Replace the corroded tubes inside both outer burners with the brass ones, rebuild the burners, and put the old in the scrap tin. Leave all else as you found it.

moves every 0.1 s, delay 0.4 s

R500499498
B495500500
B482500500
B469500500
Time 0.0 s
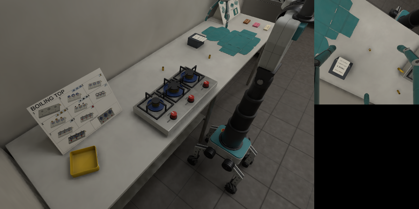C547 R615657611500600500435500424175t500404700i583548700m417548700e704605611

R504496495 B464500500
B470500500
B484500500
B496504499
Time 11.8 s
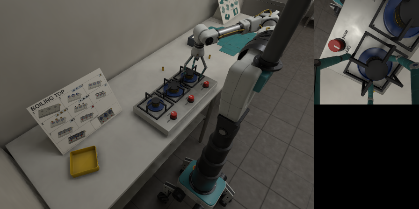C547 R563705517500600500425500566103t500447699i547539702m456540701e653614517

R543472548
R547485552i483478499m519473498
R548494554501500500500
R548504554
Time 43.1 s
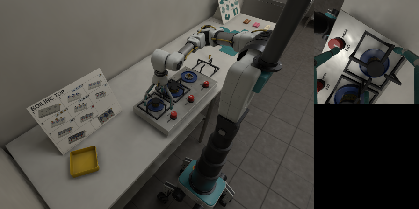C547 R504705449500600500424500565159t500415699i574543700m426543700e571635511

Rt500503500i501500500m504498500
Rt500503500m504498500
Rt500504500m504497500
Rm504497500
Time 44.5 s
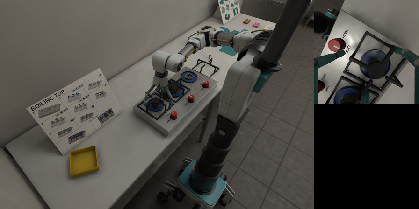C547 R505706449500600500424500565145t500430700i574543700m430542699e571635511

Rt500504500
Rt500504500
Rt500504500
Rt500504500
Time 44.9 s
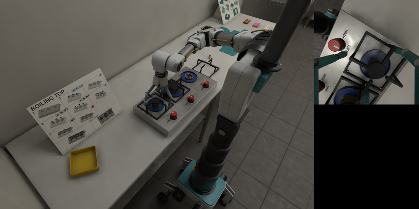C547 R505706449500600500424500565141t500436700i574543700m430542699e571635511

Rt500504500
Rt500504500
Rt500505500
Rt500505500
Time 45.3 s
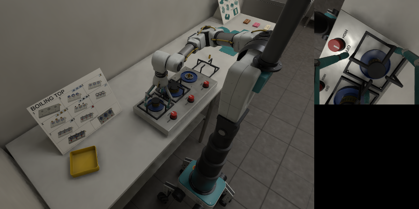C547 R505706449500600500424500565138t500441700i574543700m430542699e571635511

Rt500505500i492495502m509494502
Rt500516498i477486504m524485503
Rt500527496i463478503m538477502
Rt500531495i467477502m534475501
Rt500537494i477476500m525473499
Rt500533495i475477498m526475497
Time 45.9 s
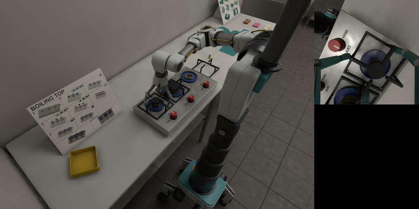C547 R505706449500600500424500565134t500446700i573543700m430542699e571635511

hold
hold
hold
R501490498
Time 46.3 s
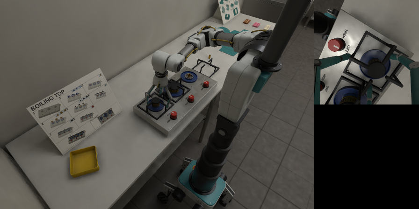C547 R505706449500600500424500565109t500447699i553540703m450539702e571636511

R500480498e498486504
R498465496
R495454492
R486448482
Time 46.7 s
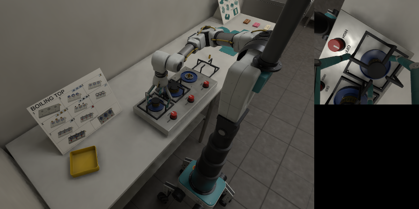C547 R505706449500600500424500565103t500447699i547540702m455539701e571636511

R476448471
R465460458
R457475449
R454492444
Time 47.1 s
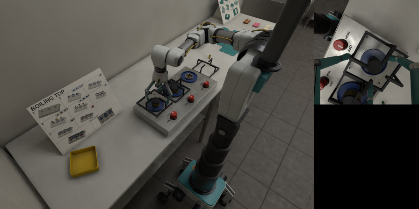C547 R504698448500600500424500565103t500447699i546539702m455539701e569631512

R452503443
R453513443
R454519445
R456527447
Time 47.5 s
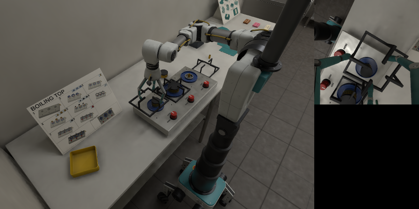C547 R493685436501600500424501565102t500447699i546539702m456539701e555625505

R459534450e469512448
R463543456e476515452
R469551463e483520456
R477554474e491524465
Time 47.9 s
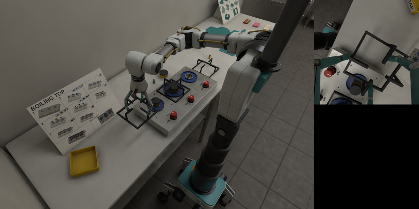C547 R478690418502600500424501565102t500447699i546539702m456539701e539626488

R486554483e497525474
R493546491e501521485
R498536496e503517492
R500521499501501502500e503510497
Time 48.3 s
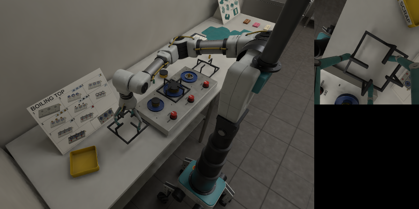C547 R466704405502600500424501565102t500447699i546539702m456539701e530630472

R501511500t500532495i482479499m520478498
Rt500518500i493485501m509484501
R501500499500500501500t500490502i512496500m488496501
Rt500475501i525504498m473504499
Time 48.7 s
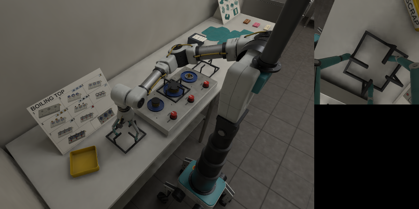C547 R463719402501600500424501565102t500447699i546539702m456539701e529638465

Rt500473499i527509496m470506497
Rt500476498i523507496m475507496
Rt500490499i508501498m492501498
Rt500497500i501498500m500499500
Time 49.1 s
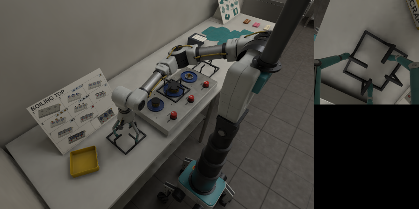C547 R463720402500600500425500566109t500441701i550537702m452537702e530639464

Rt500501500i497499501
hold
hold
hold
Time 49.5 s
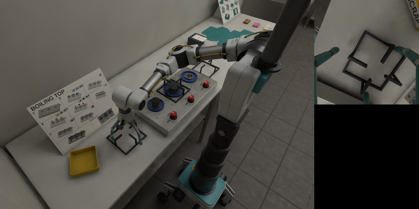C547 R463720402500600500425500566164t500413699i577544699m423544699e530639465

hold
hold
R501499500
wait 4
R501487499
R502474501t500503500i497499500m503499500
R508461509t500509500i493496500m508496500
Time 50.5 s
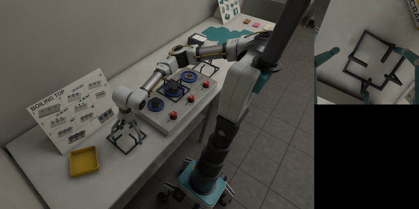C547 R463720402500600500425500566159t500414699i574543699m425543699e530639465

R515456521t500513500i490494500m511494500
R525460535t500512500i490494500m511494500e516482544
R533468547t500513500i490494500m511494500e525485553
R537476554t500513500i489494500m511493500e533489557
R540482557t500512500i490494500m511493500e538492556
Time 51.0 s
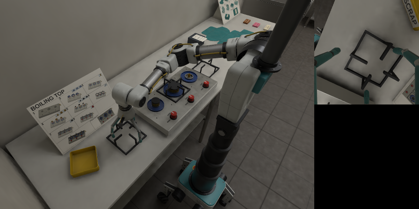C547 R463716402500600500425500566155t500416699i573542700m427542699e530637467

R541485558t500512500i489494500m511493500e542493554
R541486559t500512500i489494500m511494500e545492552
R541487559t500512500i489494500m511494500e548491549
R541487558t500512500i490494500m511494500
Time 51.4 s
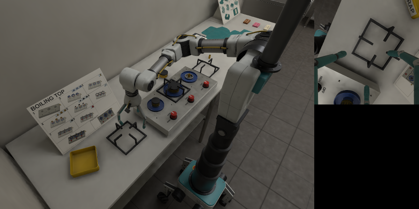C547 R471704413499600500425499566122t500434699i559534699m442534699e536632482

R539491556t500505500i491494500m504498500
R536496552t500504500i496497500m504498500
R527508538t500501500i499500500m501499500
R516517522t500508499i493496499m509495499
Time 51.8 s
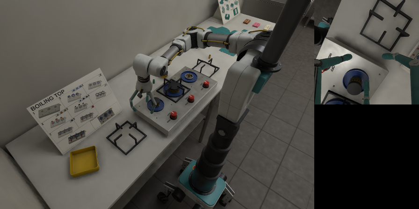C547 R485699435499600500425499566086t500452699i544526699m457525699e551630499

R507517509t500501500i498499500m502499500
Rt500505499i493496499m507496499
R500504499t500497501i502501501m497502501
hold
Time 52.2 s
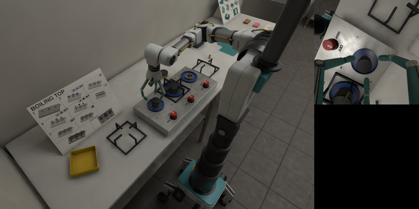C547 R497698452499600500425499566071t500459699i536521699m464521699e567628511

Rm496502501
Rt500499500
hold
hold
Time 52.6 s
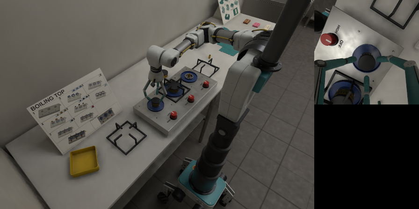C547 R499702454500600500425500566059t500463699i531518699m469518699e569630512

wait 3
R500505499
R499511499500499500500
R500518499
R500521499
R500522499
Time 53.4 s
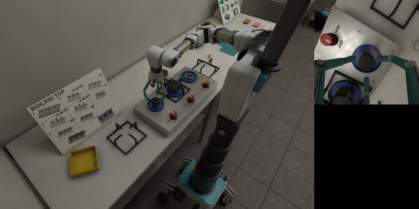C547 R499702454500600500425500566066t500460700i534520700m466520700e569630512

R500519499
R500513498
hold
hold
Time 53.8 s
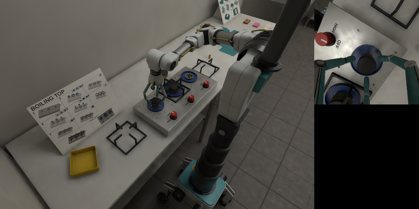C547 R498708454500600500424500565066t500460700i534520700m466520700e570633511

Rt500503500i497498500m503499500
Rt500509500i492495500m507496500
Rt500512500i489494500m511494500
Rt500503499i496498499m504497499
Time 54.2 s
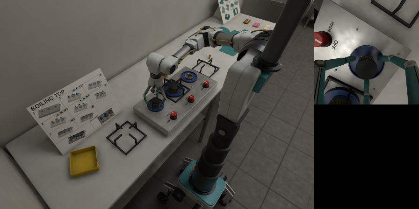C547 R498712454500600500424500565066t500460700i534520700m466520700e570636511

Rt500510498i487493497m513492497
Rt500517495i479487493m521488493
Rt500522494i473484491m527485491
hold
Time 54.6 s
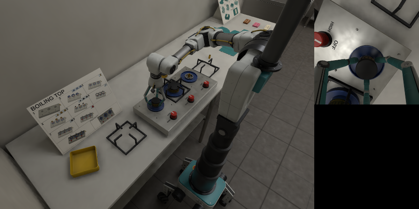C547 R498712454500600500424500565048t500470700i526515700m474515700e570636511

Rt500520495m525484491
Rt500519495
hold
hold
R500491499
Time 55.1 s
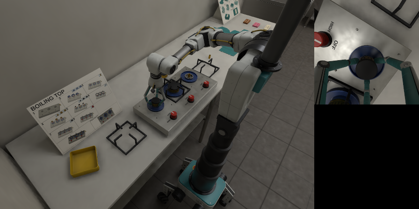C547 R498713454500600500424500565044t500472698i524514699m476515699e570636511

R500482499e499488504
R499469499
R497461502
R487465516
R475475532
R465489545
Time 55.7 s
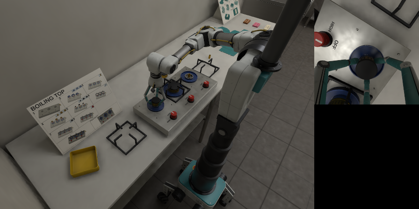C547 R498711454500600500424500565044t500471698i524514699m475515699e570635511

R460498551500500499500i475486491m525483491
R459505553e491493497
R459509552e487495494
R460516551e486499492
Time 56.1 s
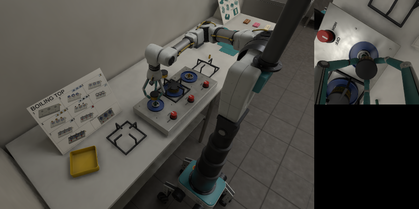C547 R496702457500600500424500565044t500471698i524514699m475515699e569629512

R463525548e484505489
R468537542e484513486
R474546534e485518484
R482550523e488521484
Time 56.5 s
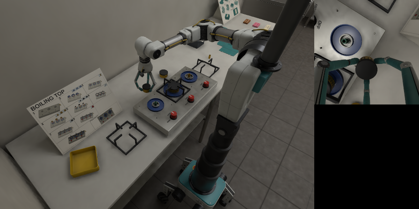C547 R483702475501600500424501565044t500471698i523515699m475515699e566626511

R490549514
R496542506
R499532502
R500519499
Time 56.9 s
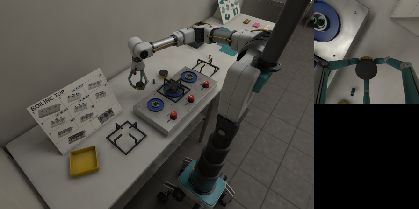C547 R472713489501600499424502565044t500471698i523515699m475514699e561629507

R500509499t500515497i482488494m520488494
Rt500505499i494496498m507496498
Rt500499500i501500500m500501500
Rt500499500i501501500m499501500
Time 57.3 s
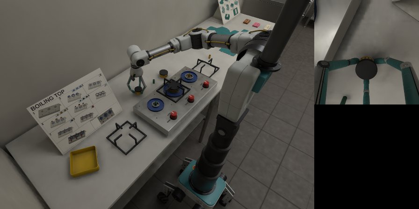C547 R469727493501600500424501565044t500471698i523515699m475514699e558635503

Rt500499500i501501500m499501500
Rt500498500i502501500m499501500
Rt500494500i506503500m496503500
Rt500492500i508504500m494504500
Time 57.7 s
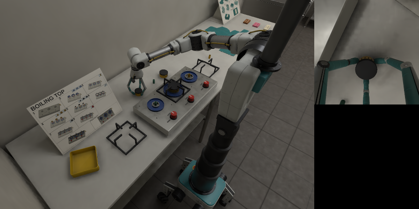C547 R469730494500600500424500565047t500470699i525516699m473515699e558637502

Rt500495500i506503500
hold
hold
hold
R500485498i501499500
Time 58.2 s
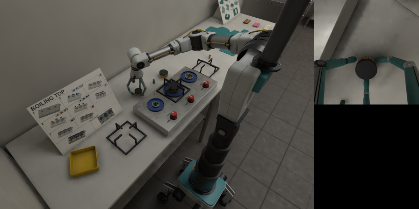C547 R469730494500600500424500565062t500462699i531519699m468518699e558637502

R501471498
R503453494i501500500
R509445488t500502500i498499500m502499500e508475515
R520450473t500507500i493496500m507496500e513478517
R531460458500501500500t500511500i490494500m510495500e518485517
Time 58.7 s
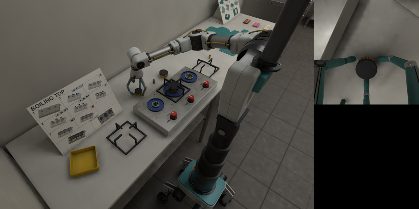C547 R469728493501600500424500565064t500462699i533519699m466519699e558637502

R540471447t500511500i490494500m510495500e521494515
R544476442t500510500i491495500m509495500e519498512
R545478440t500504499i493496498m506496498e515499509
R545480439t500500501i499500500m501500500e512500507
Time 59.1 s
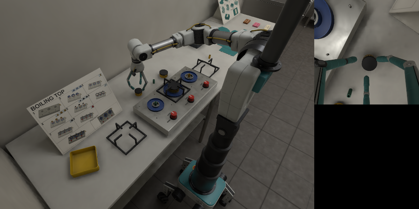C547 R472713489500600500424500565055t500466699i529517699m470517699e561630507

R544483441t500501500i498499500m502499500e508501504
R541488445t500509498i490494497m511494497
R530503459t500501501i500500501m500500501
R518516475t500503499i496498499m504498499
